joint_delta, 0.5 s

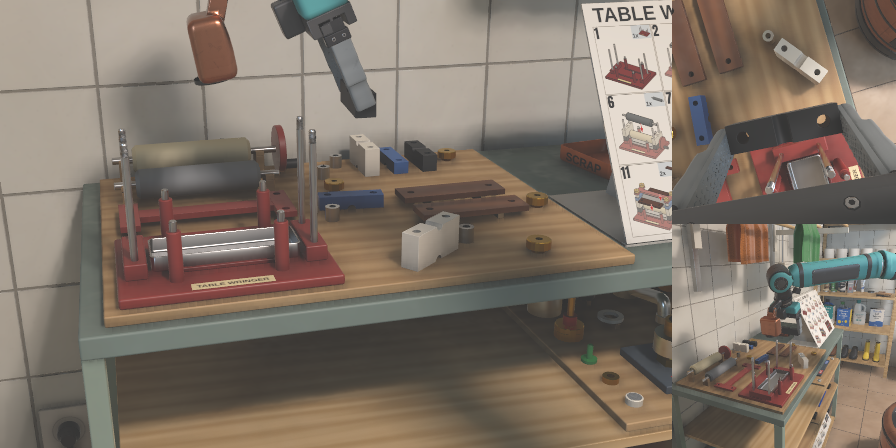R joints -26 18 79 -18 96 -54, 743 258 961, -7 -37 -93, -98 18 0, 83. Camera -106 592 1149, 88 -32 -35, -35 -94 -1

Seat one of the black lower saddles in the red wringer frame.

R465529464498504489494
